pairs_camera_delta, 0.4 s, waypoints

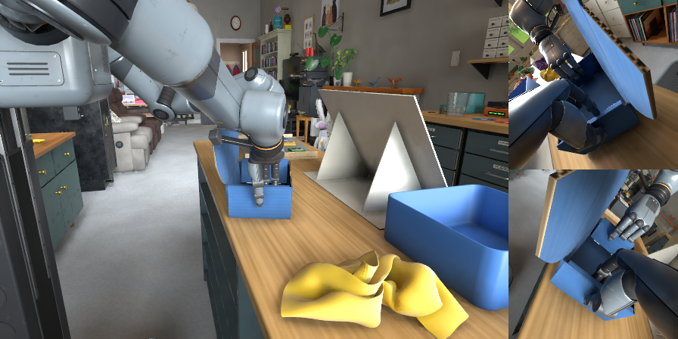R 12 61 692, 2 96 28, 6 -28 96, 3, tips 17 37 123, 24 56 124, 6 56 123, -13 56 120. L 24 -12 881, 1 96 27, 4 -27 96, 10, tips 21 -29 123, 25 -68 126, 6 -44 75, -13 -40 67. Base. Camera 1096, -1 -96 -27

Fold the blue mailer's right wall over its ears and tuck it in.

R: position x=+0 y=+7 z=+1 rotation rx=-0.2 ry=-0.4 rz=+0.2 grip=-3 thumb thumb_x=+7 thumb_y=+36 thumb_z=-19 index index_x=-2 index_y=-23 index_z=-12 middle middle_x=+0 middle_y=-9 middle_z=-4 ring ring_x=+0 ring_y=-5 ring_z=-2 | L: position x=+0 y=+7 z=-2 rotation rx=-0.2 ry=+0.1 rz=+0.1 grip=-9 thumb thumb_x=+2 thumb_y=-15 thumb_z=-4 index index_x=-1 index_y=+3 index_z=+0 middle middle_x=+0 middle_y=+0 middle_z=+0 ring ring_x=+0 ring_y=+0 ring_z=+0 | base forward=+0 left=+0 turn_left=+0.0
